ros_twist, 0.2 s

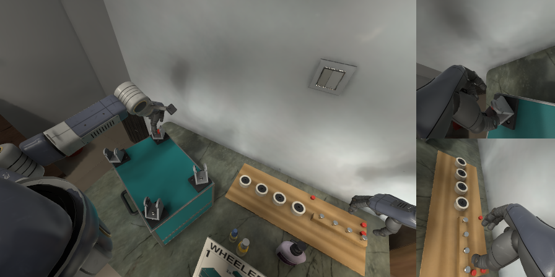R 458 -346 163, 0 -1 -100, 66 75 0, 57, tips 15 11 125, 23 82 126, 6 83 125, -10 40 66, -21 39 60. L 533 404 240, -2 11 -99, -98 -21 0, 37, tips 15 -11 124, 15 -82 125, 6 -43 74, -10 -40 66, -22 -39 59. Base. Camera 107 28 740, 63 24 -74, 36 -93 0

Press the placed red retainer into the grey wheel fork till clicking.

right_twist: {linear: {x: 0.000, y: 0.000, z: 0.000}, angular: {x: 0.00, y: 0.00, z: 0.00}}
right_gripper: {position: 0.057}
right_thumb: {thumb_x: 0.000, thumb_y: 0.000, thumb_z: 0.000}
right_index: {index_x: 0.000, index_y: 0.000, index_z: 0.000}
right_middle: {middle_x: 0.000, middle_y: 0.000, middle_z: 0.000}
right_ring: {ring_x: 0.000, ring_y: 0.000, ring_z: 0.000}
right_little: {little_x: 0.000, little_y: 0.000, little_z: 0.000}
left_twist: {linear: {x: 0.023, y: 0.007, z: 0.027}, angular: {x: -0.11, y: 0.06, z: 0.00}}
left_gripper: {position: 0.037}
left_thumb: {thumb_x: 0.000, thumb_y: 0.000, thumb_z: 0.000}
left_index: {index_x: 0.000, index_y: 0.000, index_z: 0.000}
left_middle: {middle_x: 0.000, middle_y: 0.000, middle_z: 0.000}
left_ring: {ring_x: 0.000, ring_y: 0.000, ring_z: 0.000}
left_little: {little_x: 0.000, little_y: 0.000, little_z: 0.000}
cmd_vel: {linear: {x: 0.000, y: 0.000}, angular: {z: 0.00}}
